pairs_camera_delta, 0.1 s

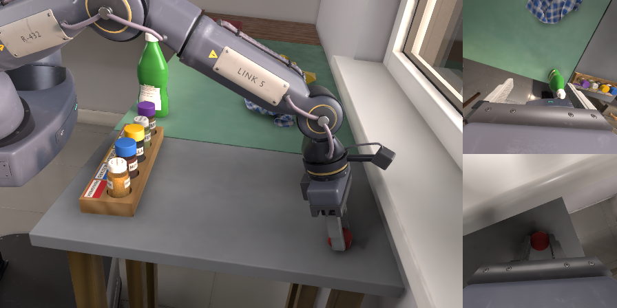R 184 136 659, 26 89 37, -39 45 -81, 37. L -111 -416 957, -9 85 52, 13 52 -84, 110. Base. Camera 1259, 8 -85 -52

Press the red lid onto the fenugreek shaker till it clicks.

R: position x=-23 y=-16 z=-5 rotation rx=-0.4 ry=+2.2 rz=+1.2 grip=-11 | L: position x=+0 y=+0 z=+0 rotation rx=+0.0 ry=+0.0 rz=-0.1 | base forward=+0 left=+0 turn_left=+0.0
